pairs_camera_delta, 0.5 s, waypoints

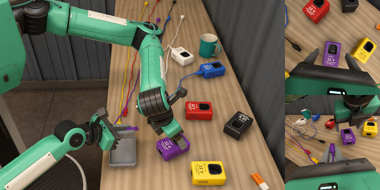R -45 116 910, 76 2 65, 53 58 -63, 18. L 105 132 914, 36 54 76, 48 59 -65, 90. Camera 795, 0 -74 -68

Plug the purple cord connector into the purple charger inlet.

R: position x=+0 y=+0 z=+0 grip=-18 | L: position x=+24 y=+38 z=+51 rotation rx=+0.5 ry=-0.1 rz=+0.1
